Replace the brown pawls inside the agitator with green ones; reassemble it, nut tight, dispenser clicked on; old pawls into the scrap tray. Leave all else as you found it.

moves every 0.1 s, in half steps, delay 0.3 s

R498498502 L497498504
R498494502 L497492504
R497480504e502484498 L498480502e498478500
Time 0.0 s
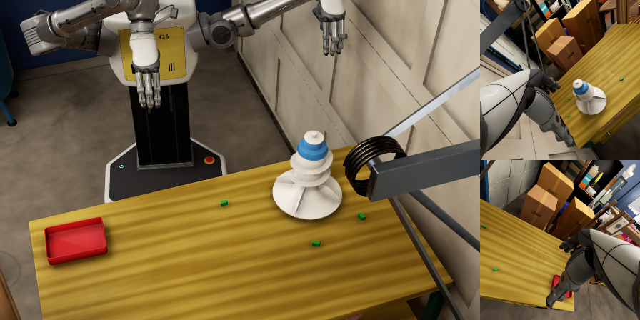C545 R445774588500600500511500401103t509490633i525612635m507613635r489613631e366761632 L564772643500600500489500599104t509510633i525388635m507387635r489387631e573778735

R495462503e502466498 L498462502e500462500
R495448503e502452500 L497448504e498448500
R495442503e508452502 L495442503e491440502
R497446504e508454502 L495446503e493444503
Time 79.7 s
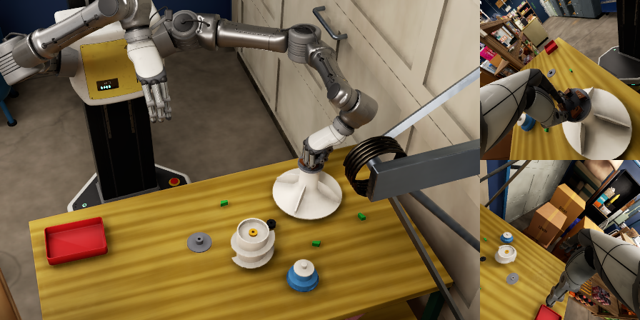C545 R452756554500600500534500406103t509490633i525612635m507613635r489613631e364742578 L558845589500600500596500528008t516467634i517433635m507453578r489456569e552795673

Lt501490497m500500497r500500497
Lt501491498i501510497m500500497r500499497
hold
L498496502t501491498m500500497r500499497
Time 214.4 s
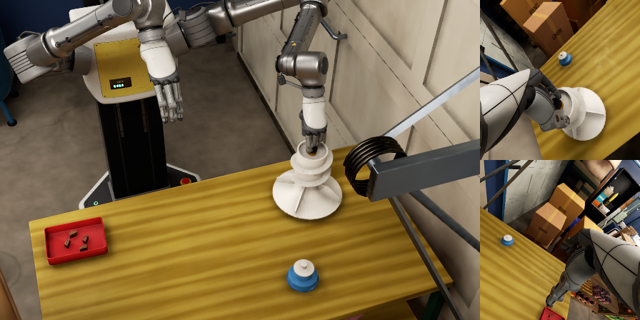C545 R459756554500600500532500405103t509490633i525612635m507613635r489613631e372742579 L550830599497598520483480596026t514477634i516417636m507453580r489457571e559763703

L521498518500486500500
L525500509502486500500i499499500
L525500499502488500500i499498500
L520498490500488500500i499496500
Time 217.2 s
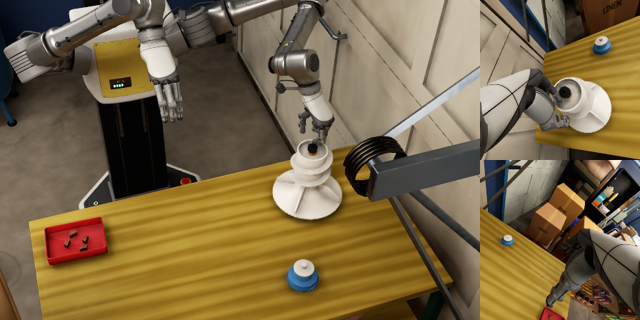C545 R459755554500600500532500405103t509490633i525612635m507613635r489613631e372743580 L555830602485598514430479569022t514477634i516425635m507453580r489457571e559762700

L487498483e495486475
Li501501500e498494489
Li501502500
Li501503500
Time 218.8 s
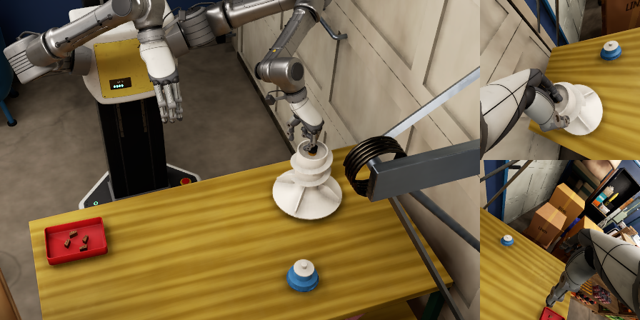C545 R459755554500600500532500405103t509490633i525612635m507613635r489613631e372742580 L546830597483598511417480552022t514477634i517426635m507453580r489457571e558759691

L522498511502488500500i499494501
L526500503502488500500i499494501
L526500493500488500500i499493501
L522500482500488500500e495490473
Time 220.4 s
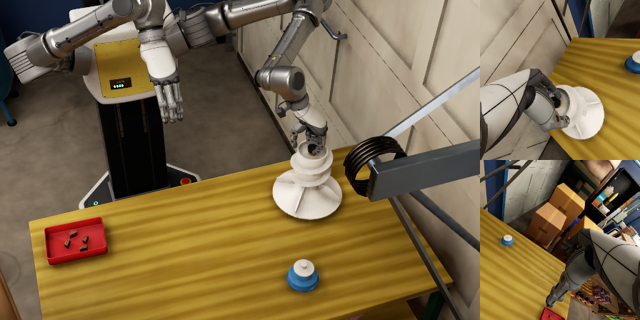C545 R459756553500600500532500405103t509490633i525612635m507613635r489613631e372742580 L548831591480598504404480519026t514477634i517417636m507453580r489457571e555756680

L500498531502486500500i499500500
L509500524502488500500i499498500
L517500518500488500500i500496500
L522500511500488500500i500495500
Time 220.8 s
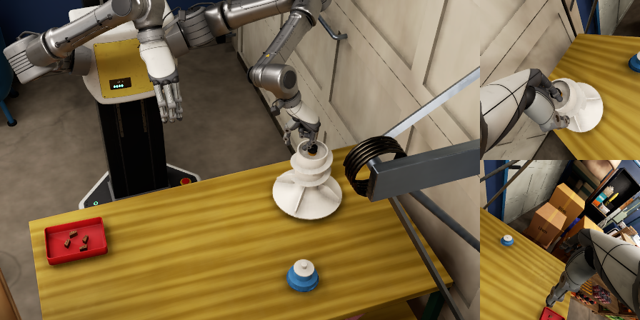C545 R459755554500600500532500405103t509490633i525612635m507613635r489613631e372742580 L545830595480598501403480512022t514477634i517426635m507453580r489457571e556756682

L526498503500488500500i500494500e498496498
L528498493500488500500i499492501
L525498485500488500500i499492501
L519498475500488500500i500493501
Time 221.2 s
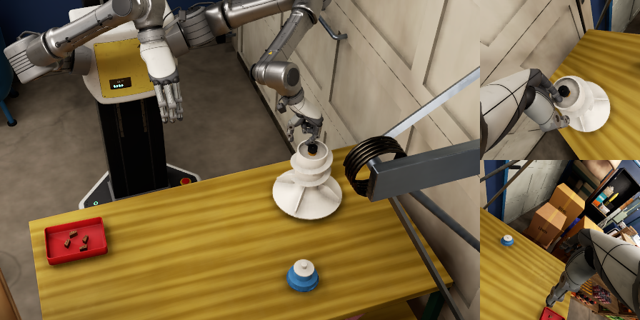C545 R459756554500600500532500405103t509490633i525612635m507613635r489613631e372743580 L548831599479598500402479503021t514477634i517427635m507453580r489457571e556756685

L509498473500490500500
L502498482i501498500
Li501501500
Li501503500
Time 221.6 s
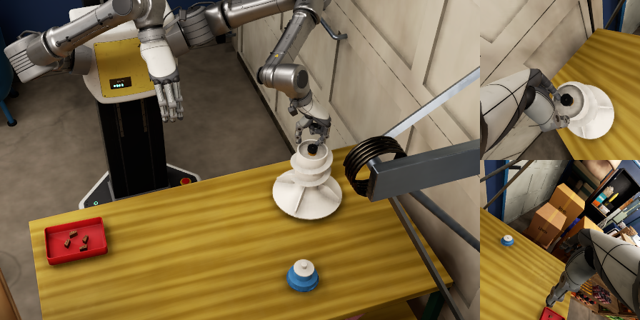C545 R459756554500600500532500405103t509490633i525612635m507613635r489613631e372743580 L554831596479598498403479493025t514477634i515418636m507453580r489457571e555755681

Li500504500
Li500505500
hold
L495498493500496498500i500505499
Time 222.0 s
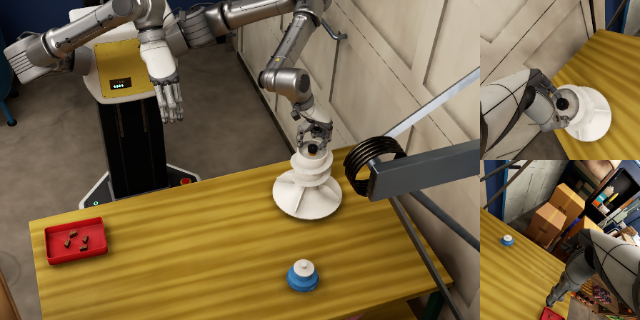C545 R459755554500600500532500405103t509490633i525612635m507613635r489613631e372742580 L554831594479598498403479492026t514477634i517417636m507453580r489457571e555755680

L492496480500490498500i500506499
L485496473500488500500
L477496473500488500500i501507499
L469498482500488500500i501508499
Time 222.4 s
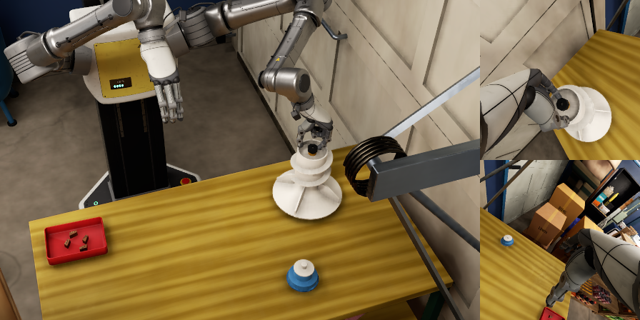C545 R459756554500600500532500405103t509490633i525612635m507613635r489613631e372742580 L554831593480598498403480490025t514477634i516418636m507453580r489457571e555755677

L465498493500488500500i501509499
L466498506500488500500i500509499
L471496515500488500500
L478498520500488500500
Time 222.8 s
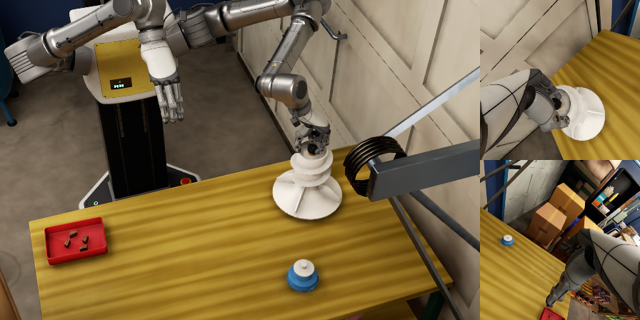C545 R459756553500600500532500405103t509490633i525612635m507613635r489613631e372742580 L550831588480598496404479481024t514477634i517420635m507453580r489457571e553754671

L486498522500488500500i499497500
L495498526500488500500i499495500
L503498527500488500500i499495501
L513498525500488500500i499495501e502498511
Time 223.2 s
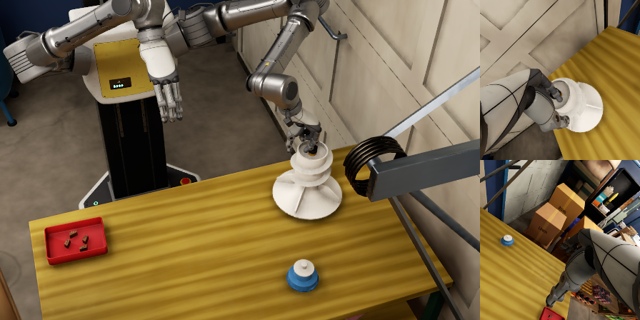C545 R459755554500600500532500405103t509490633i525612635m507613635r489613631e372742580 L545831590480598494406479474021t514477634i517427635m507453580r489457571e552753671

L521500518500488500500i499494501
L527500509500486500500
L530500502500488500500i500493501
L528498491500488500500i500493501
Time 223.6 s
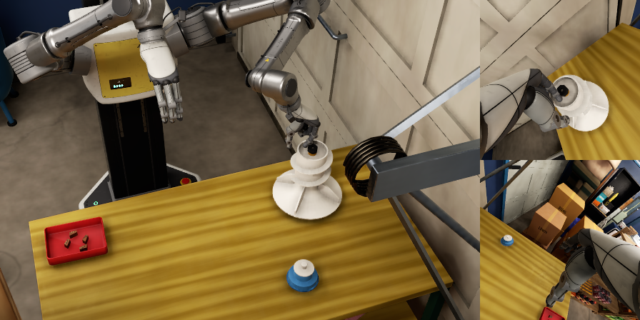C545 R459755554500600500532500405103t509490633i525612635m507613635r489613631e372742580 L547831595481598492408479466022t514477634i516426635m507453580r489457571e553753675

L526498481500488500500
L518500483506490491500
L509502494513492476500i501501500
L502502502514494472500i501503499
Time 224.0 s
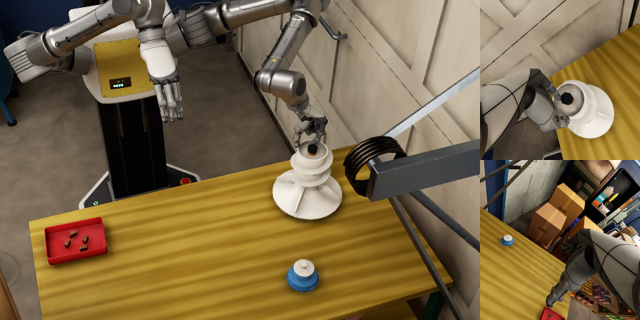C545 R459755554500600500532500405103t509490633i525612635m507613635r489613631e372742580 L553831595481598490412479457025t514477634i516418636m507453580r489457571e553754674

L499502506511494476500i500504499
L499500504507496485500
hold
hold
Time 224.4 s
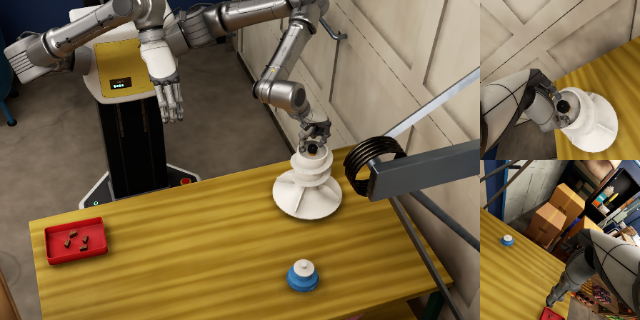C545 R459756553500600500532500405103t509490633i525612635m507613635r489613631e372742579 L555832594493600496413492452025t514477634i516418636m507453580r489457571e551753667

hold
L496500501500508498500i500499500
L496502501502516498500t500497500i500503500
L498502502502514500500t501496500i500504500e498500498
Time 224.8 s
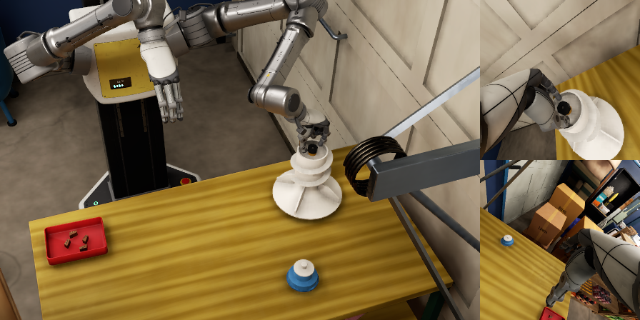C545 R459756554500600500532500405103t509490633i525612635m507613635r489613631e372742580 L556832594500600499413500450024t514477634i516421635m507453580r489457571e550753665

L498502502
Lt501496500i500504500
Li500504500
L498498502t501497500i500504500
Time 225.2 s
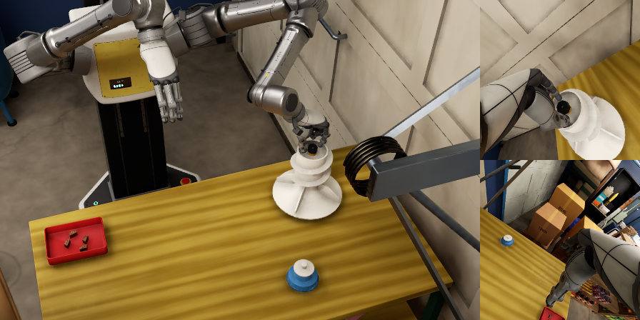C545 R459756554500600500532500405103t509490633i525612635m507613635r489613631e372742580 L556833594500600501410500457020t515474634i516423635m507453580r489457571e550753665

Lt501497500i500504500
Lt501497500i500504500
Lt501497500i500499500
Li500503499
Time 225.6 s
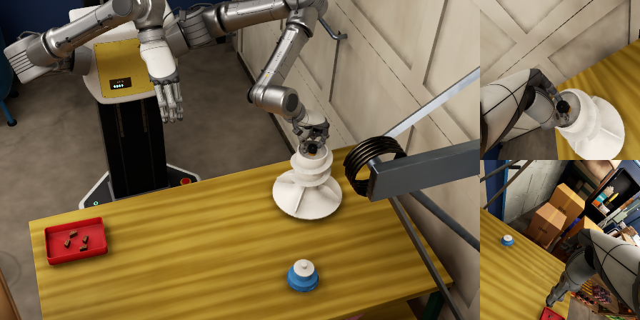C545 R459756554500600500532500405103t509490633i525612635m507613635r489613631e372742580 L556833594500600501410500457014t515470634i516428635m507453580r489457571e550753665

Lt500493498i501508498m500500497r500500498
Lt501490497i502512497r500500497
Lt500490497m500500496r500500497
L498498502500504500500t500490498m500500497r500500497
L498498502500522500500t501491498i501509498m500500497r500500497
L498498502500546500500t500491498m500500497r500500497
L498498502498566500500t500492498m500500497r500499497
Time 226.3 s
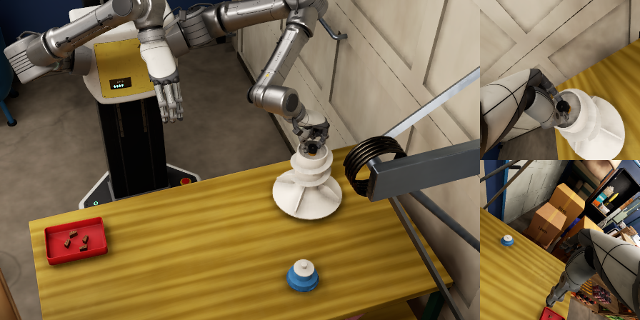C545 R459756554500600500532500405103t509490633i525612635m507613635r489613631e372742580 L556833594500600501410500457012t515469634i517429635m507452577r489457568e550753665

L498498502498578500500t501492498m500500497r500499497e524514566
L498498502500584500500t501492498i501508498m500500497r500499497
L498498502500586502500t501492498m500500497
L498498502500584502500t501492498m500500497r500499498
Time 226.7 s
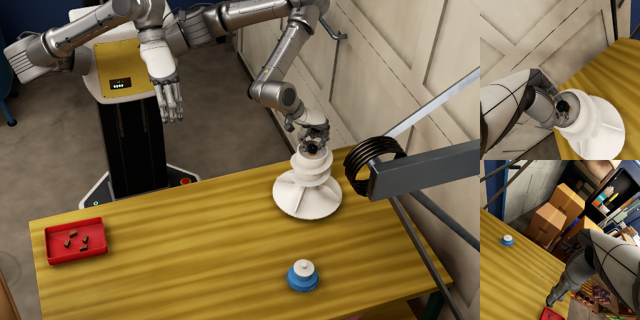C545 R459756554500600500532500405103t509490633i525612635m507613635r489613631e372742580 L556833594500600500400500491012t515469634i517429635m507452573r489456564e554755676

L498498502498584502500t501492498i501508498m500499498
L498498502498586502500e510522573
L498498502498586502500
L498498500498584502500
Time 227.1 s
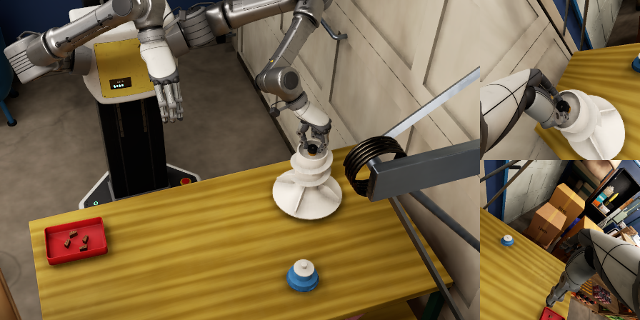C545 R459756554500600500532500405103t509490633i525612635m507613635r489613631e372743580 L556833594500600501409500542012t515469634i517429635m507452569r489455561e558759688

L498498500500582502500
L498498500500576502500t500493498r500499500
L498498502500570502500
L498498502500562502500
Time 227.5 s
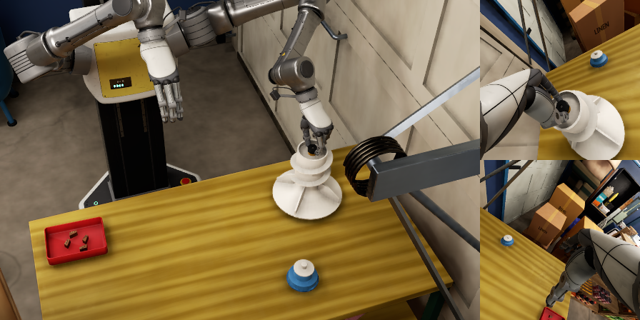C545 R459755554500600500532500405103t509490633i525612635m507613635r489613631e372742579 L556833594501600501449500586012t515469634i516429635m507451568r489454560e560763702

L498498502500560502500t500493498
L498498502500558500500t500493499m500500499
L496498499500556500500t500492499e498486469
L492498500500550500500t500493499
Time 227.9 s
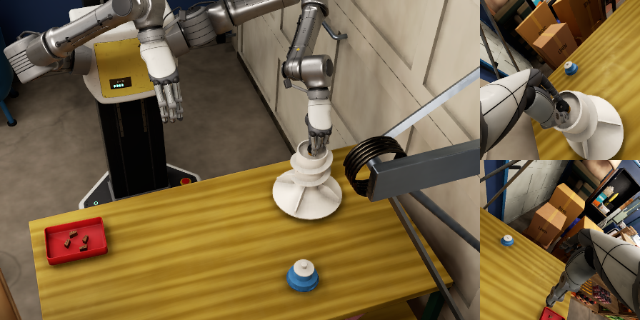C545 R459756554500600500532500405103t509490633i525612635m507613635r489613631e372743579 L556833594500600501501499600013t515469634i516428635m507451568r489454560e559764706

L489496502500544500500t500493498
L491496502502528500500t500492498
Lt500492498
Lt500492498
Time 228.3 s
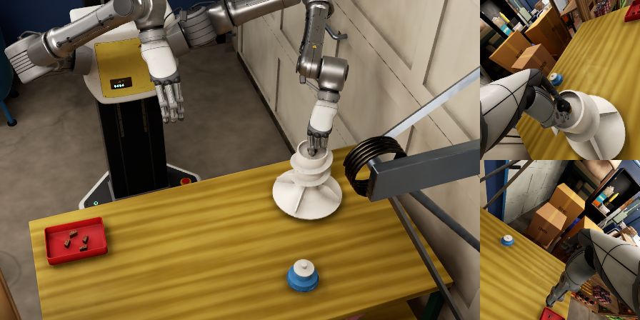C545 R459756554500600500532500405103t509490633i525612635m507613635r489613631e372743579 L556833594501600500537500593013t515469634i516429635m507451567r489454560e559763702

L496496501500500500500t500492498
L496496501500502500500t500489497i502509498m500500501
L496498501500514500500t501483495i503515496
L498498502500528500500t501481495i503517495
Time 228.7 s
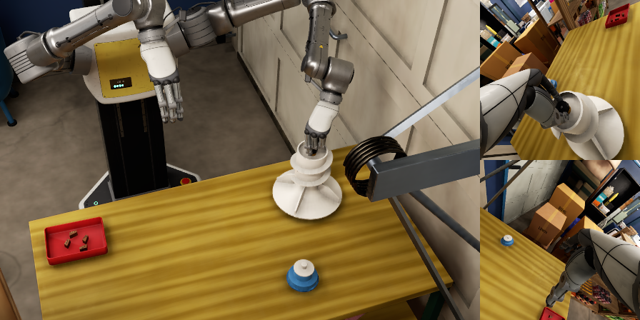C545 R459756554500600500532500405103t509490633i525612635m507613635r489613631e372742579 L556833594500600500544500590013t515470634i516430635m507451567r489454560e559762700

L496498501500542500500t501481495
L496496501500550500500t501482495
L496496501500552500500t501482495i503518495
L494496501502546500500t501482494e498500449
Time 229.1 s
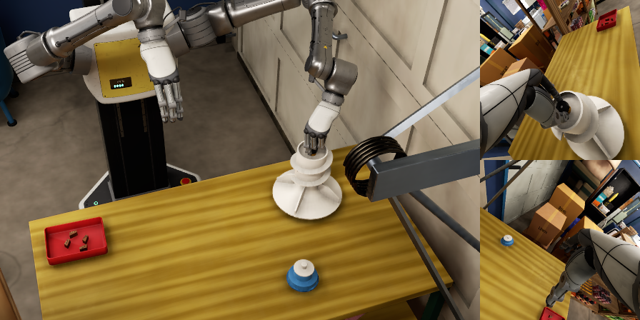C545 R459755554500600500532500405103t509490633i525612635m507613635r489613631e372742579 L556833594500600500555500583012t515469634i516430635m507451568r489454560e560763699

L494496501502530500500t500482494i503518494
Lt500483495i503519494
Lt500482495i503518494
Lt500482495
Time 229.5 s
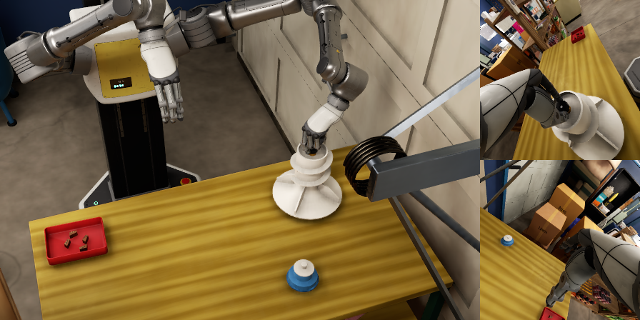C545 R459756554500600500532500405103t509490633i525612635m507613635r489613631e372743579 L556833594500600500578500562012t515468634i516430635m507451568r489454560e560764691

L496496501500504498500t500482494
L498496502500518498500t500482494
L498496502500534500500t500482494
L498498500500548500500t500483495
L498496500500554500500t500483495
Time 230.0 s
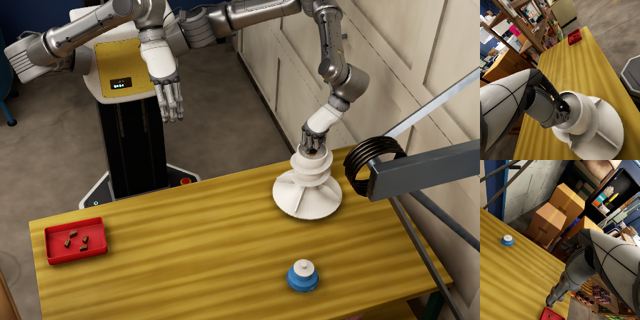C545 R459756554500600500532500405103t509490633i525612635m507613635r489613631e372742580 L556833594500600500580500560012t515469634i516430635m507451568r489454560e560763689

L496496499502550498500t500483495e492506437
L496496499502544498500t500483495
L496496501500528498500t500484495
Lt500484495
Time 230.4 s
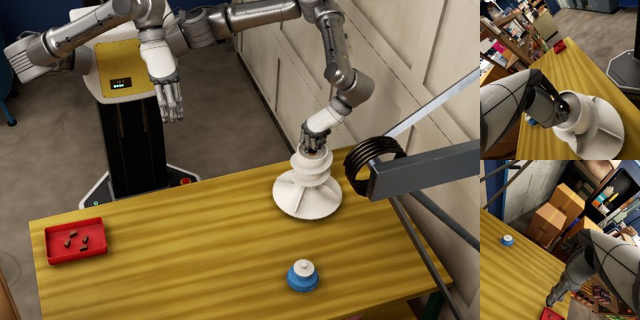C545 R459756554500600500532500405103t509490633i525612635m507613635r489613631e372743580 L557833594499600499595501532011t516468634i516429635m507451568r489454560e559765680

Lt499484495
Lt499484495
L496496501502508500500t499484495
L496496501502524500500t499484495
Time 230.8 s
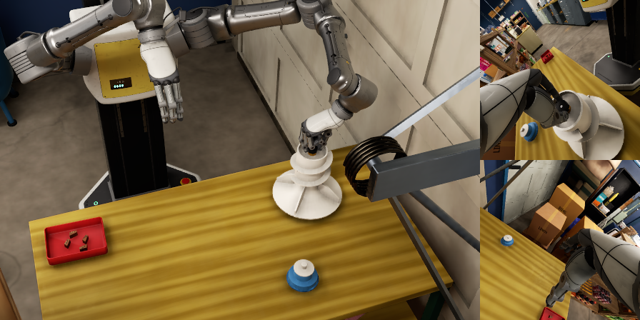C545 R459756554500600500532500405103t509490633i525612635m507613635r489613631e372742580 L557833594500600500598500519011t516468634i516429635m507451568r489454560e559766677

L496496501500542498500t499484495
L496496501500552498500t499484495e489510443
L496496501500550500500t499484495i504520494
L496496501500534500500t499484495
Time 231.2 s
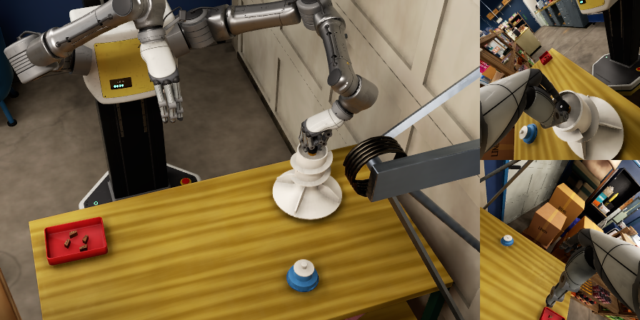C545 R459756554500600500532500405103t509490633i525612635m507613635r489613631e372743580 L557833594499600500600501510012t516468634i516428635m507451568r489454560e558766673

Lt499483495
Lt499483495
Lt499483495
L497496504500500500500t499483495
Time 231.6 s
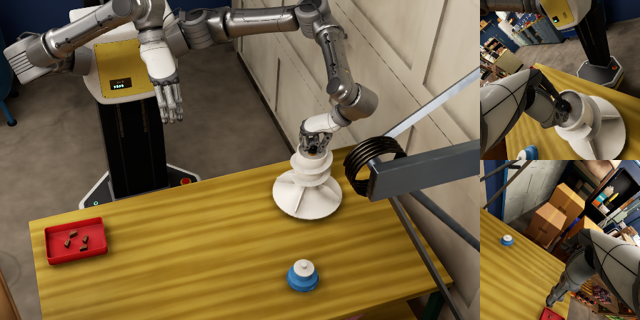C545 R459756553500600500532500405103t509490633i525612635m507613635r489613631e372742580 L556833593499600500599501484011t516468634i516429635m507451568r489454560e557767667

Lt499483495
Lt498483495
Lt498484495
L496496501500500500500t498484495
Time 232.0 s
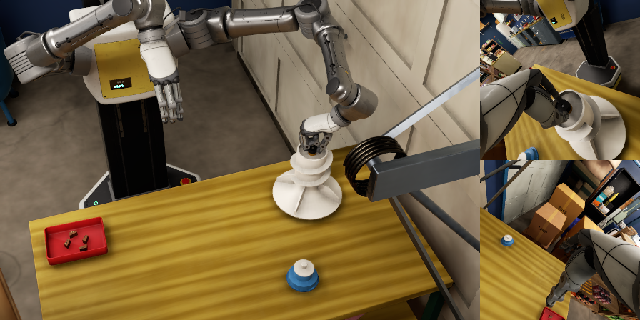C545 R459756553500600500532500405103t509490633i525612635m507613635r489613631e372742580 L556833593499600499599501484011t516468634i516429635m507451568r489454560e557768667

Lt498484495
L497496504t498484495
Lt498483495
L496498501500500500500t498484495
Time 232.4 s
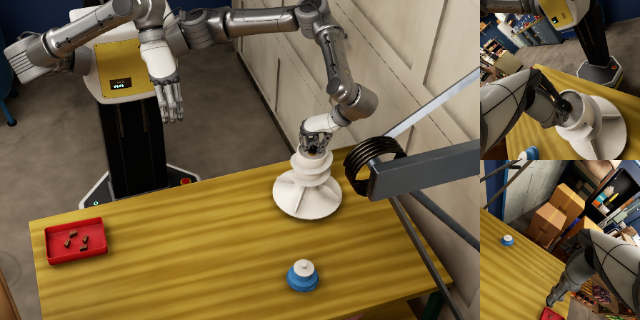C545 R459756554500600500532500405103t509490633i525612635m507613635r489613631e372742580 L556833593499600499599501485011t516468634i517430635m507451568r489454560e557768667

Lt498484495
Lt498484495
Lt499483495
Lt498483495
L497496504500502498500t499491498i502510497
L498496508502504498500t500499500i500501500
